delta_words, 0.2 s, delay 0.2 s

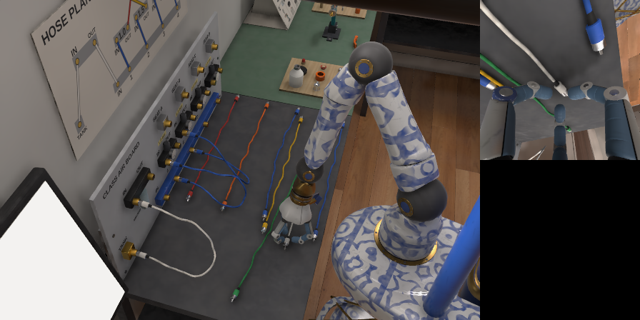R 121 1206 830, -20 96 -21, 20 -17 -97, 27, tips 0 -21 133, 18 11 133, -18 10 133. Base. Camera 2029, -1 72 69, 100 1 0

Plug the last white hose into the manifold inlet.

R left 2 down 11 away 2 tipaway 0 close 1t500500500i500501500m500500500
